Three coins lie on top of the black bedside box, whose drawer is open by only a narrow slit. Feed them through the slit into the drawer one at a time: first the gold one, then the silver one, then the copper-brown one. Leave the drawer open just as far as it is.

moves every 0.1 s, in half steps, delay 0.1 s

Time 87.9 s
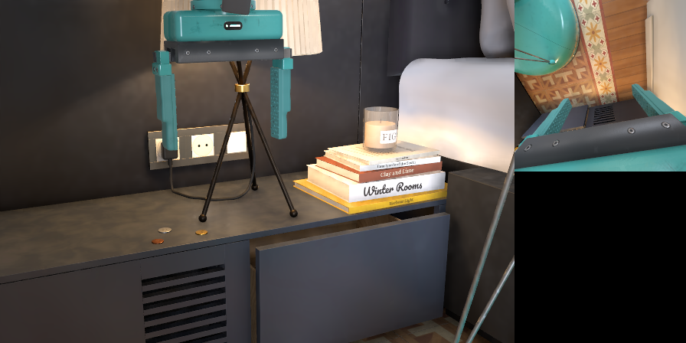C514 R491524399500600500409500459110e545467392

hold
R500502498
R500512500e500514500
R502526500e500528500
R502538500e500540500
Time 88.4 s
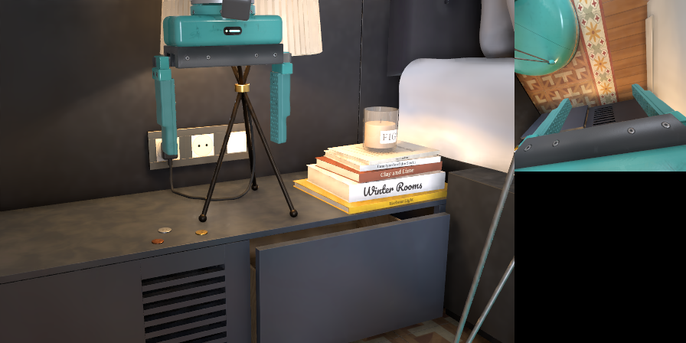C514 R491526399500600500409500459110e545468392

R500546500e500546500
R500552498e500548500
R500548498e502546500
R502546500e500546500
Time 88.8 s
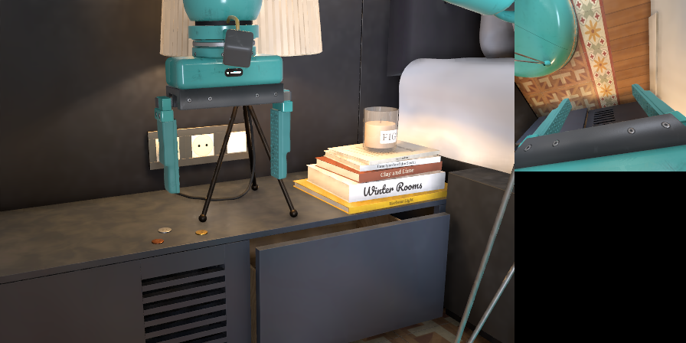C514 R491537399500600500409500459110e545477392

R500544500e500544500
R500540500e500540500
R500534500e500536500
R502536500e500538500
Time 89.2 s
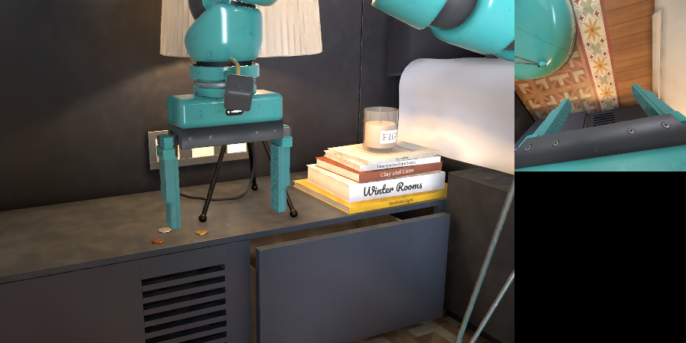C514 R491546399500600500409500459110e545487392

R502542500e500542500
R500542500e500542500
R500536498e500538500
R500538500e500540500
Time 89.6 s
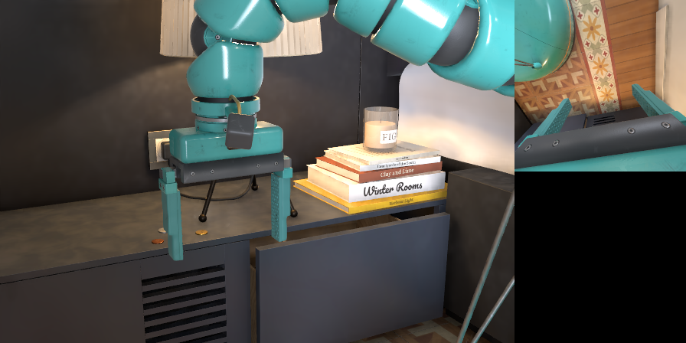C514 R491554399500600500409500459110e545495392

R500540500e500542500
R500534498e500538500
R502524500e500530498
R500512500
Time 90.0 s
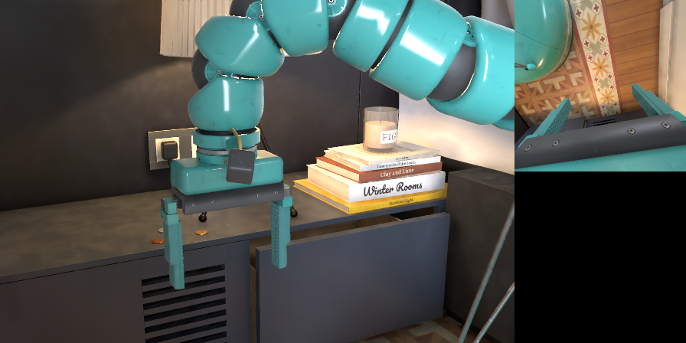C514 R492562399500600500409500460110e545504392

hold
hold
hold
hold
R501502528504516502494
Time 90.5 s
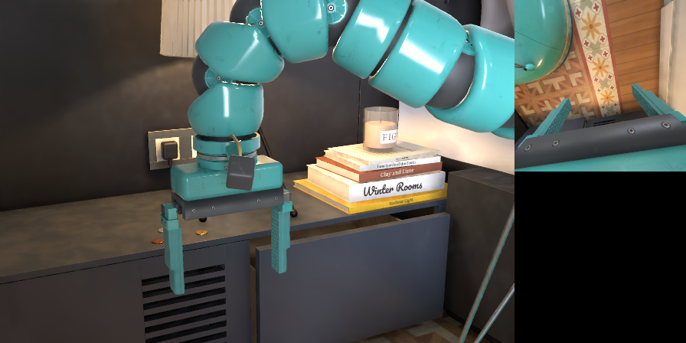C514 R491563399500600500409500459110e545505392

R499508558509534505486
R499512580511548509500e500534502
R498514590513554512482
R497512600512558515500
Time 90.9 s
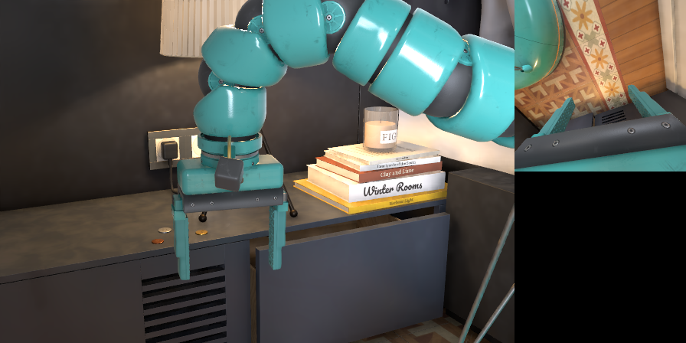C514 R491565410497600505402498480096e545509393

R496514602512560517491
R496512604510560521500
R494510604507558525492
R494510604505558527500
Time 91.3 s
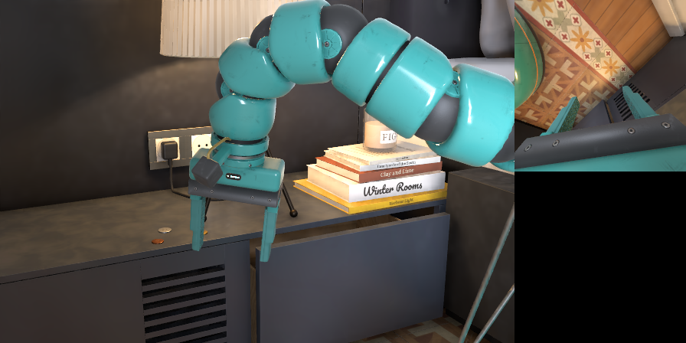C514 R490567431489598515404486523079e546516399

R494510602503558528492e511514542
R492510602499556530500
R492506602496556532493
R492506602494554534500
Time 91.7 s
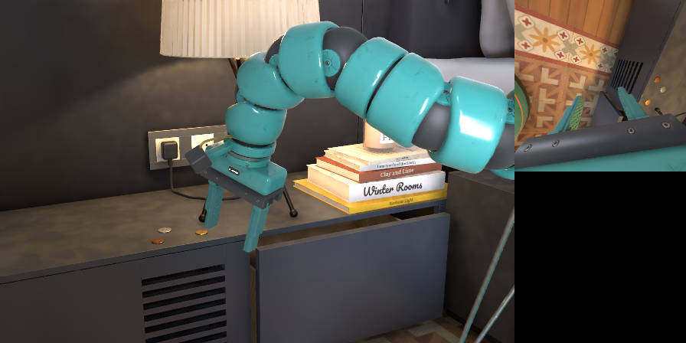C514 R489570453478595523426469559063e548520408

R492508602492554535492
R492508602488552537500
R491508600486552539493
R491510596482550538500
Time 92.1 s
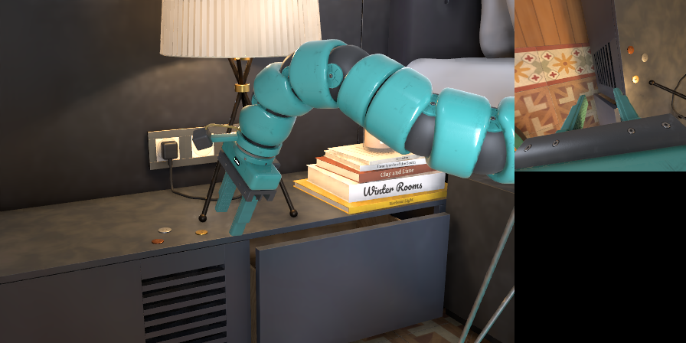C514 R488572475466590528464460584048e550524420

R485510593477550540495
R480512586473548541500
R473512579471546541500
R459516560471542539500
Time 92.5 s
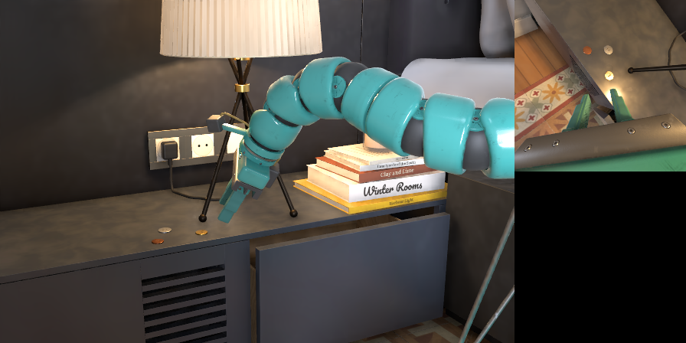C514 R485575495453583529508471595036e554528436

R449520541472536535500
R455528523477526528500e511506560
R470530515484518518500
R487526505491508511500
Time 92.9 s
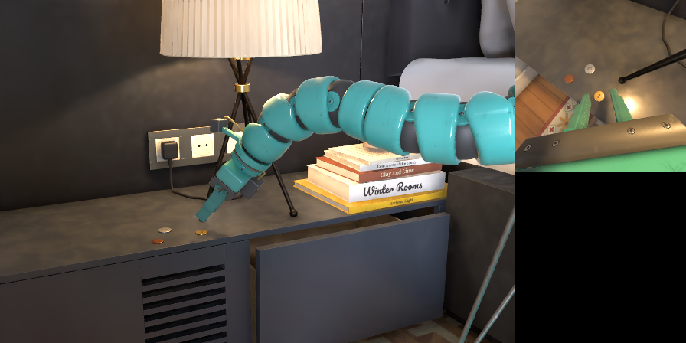C514 R476580505442577528537495593036e556530452

R498516500
R496504496
hold
R500500500
